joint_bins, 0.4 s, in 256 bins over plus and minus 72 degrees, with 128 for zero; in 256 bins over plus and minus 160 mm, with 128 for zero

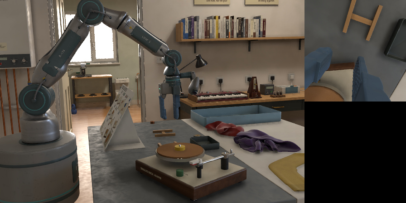R joints 2 29 97 -1 51 84, 598 -18 170, 3 -1 -100, 100 9 3, 39. Torso joints 152. Base. Camera 287 -1328 460, 16 97 -16, 99 -17 -3

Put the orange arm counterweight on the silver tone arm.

108 132 125 127 127 158 111 128 128 128 128
